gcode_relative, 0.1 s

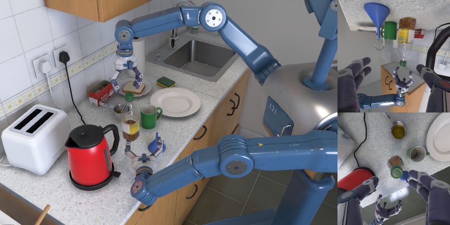R 638 -373 276, 0 0 -100, -96 -29 0, 65, tips 0 -42 146, 12 41 147, -12 41 147. L 608 -173 143, -18 -98 0, 98 -18 1, 100, tips 0 59 146, 12 -58 147, -12 -58 147. Camera 765 667 942, -23 -76 -61, -97 26 4

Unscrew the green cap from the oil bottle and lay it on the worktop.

T1 G91 G1 X-0.5 Y0.2 Z-1.9 A0.0 B0.0 C0.0 S59.1
T1 M100 (thumb) 0.0 5.8 -0.4
T1 M100 (index) 0.0 -5.0 -0.2
T1 M100 (middle) 0.0 -5.0 -0.2
T2 G91 G1 X0.0 Y0.0 Z0.0 A0.0 B0.0 C0.0 S92.7
T2 M100 (thumb) 0.0 -6.6 -0.2
T2 M100 (index) 0.0 5.0 0.1
T2 M100 (middle) 0.0 4.6 0.0
